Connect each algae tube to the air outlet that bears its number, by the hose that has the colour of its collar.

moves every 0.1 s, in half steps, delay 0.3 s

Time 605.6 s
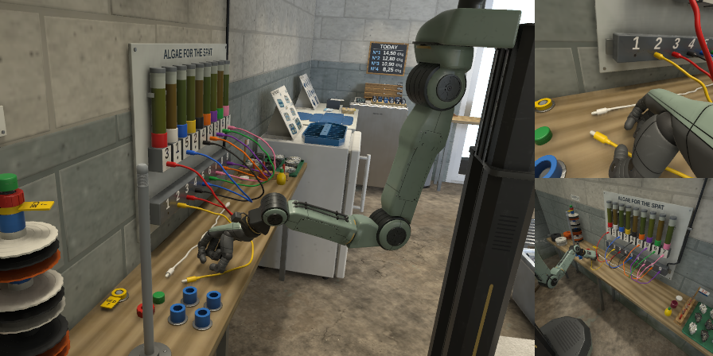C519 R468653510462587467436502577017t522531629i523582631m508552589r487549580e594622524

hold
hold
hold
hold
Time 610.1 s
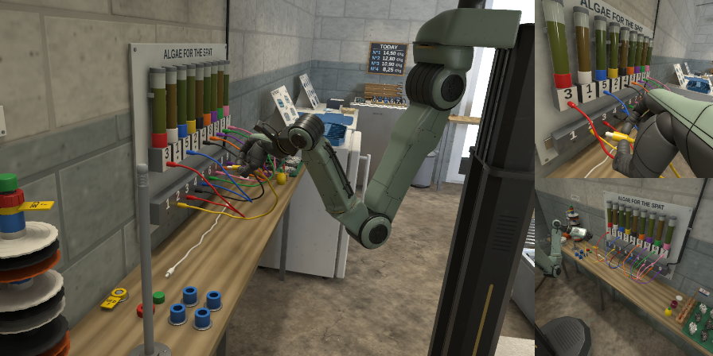C519 R486585533442581510487479597002t522540628i525567631m508554576r487551567e578616515

R469480602489518504500
R468488604489520502500
R466500603491522496500
R467512601492524490500
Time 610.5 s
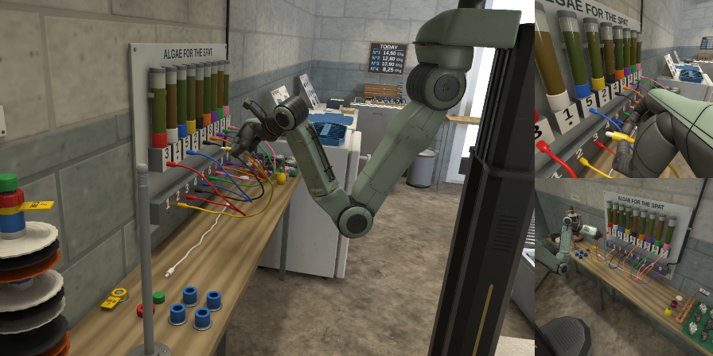C519 R479579555438578510500488599002t522540628i525567631m508554576r487551567e568613522

R466524595493526482500
R466536587494524478500
R461538569495520483500
R457534550497514487500
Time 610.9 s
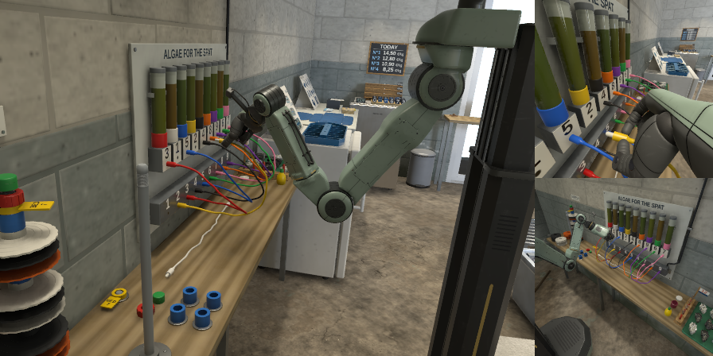C519 R473580578444582514517495598002t522540628i525567631m508554576r487551567e556607532

R457528530500508492500
R462524517
R472516508
R485510503500500500500
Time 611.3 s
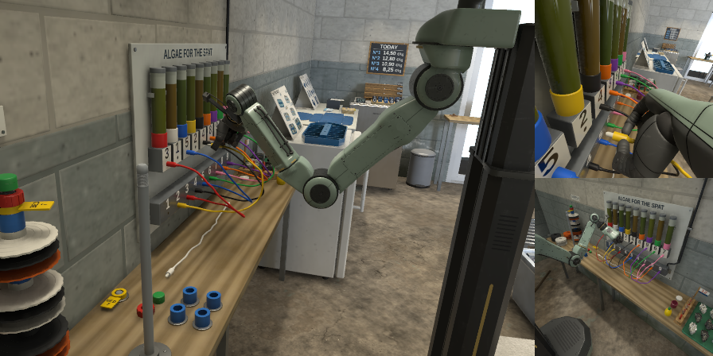C519 R463589593457589518529495596002t522540628i525567631m508554576r487551567e546598540

R494502501t502508497i502492495
R498500500t502505498i501495497
Rt502504499i501496498
Rt501504499
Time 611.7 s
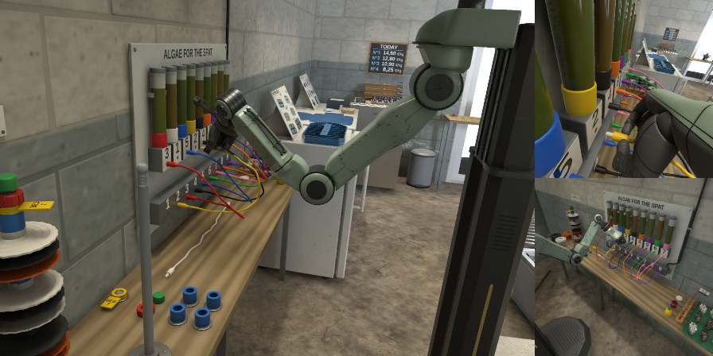C519 R459591594458589518530495595002t522540628i525567631m508554576r487551567e544597541

Ri501495497
hold
hold
hold
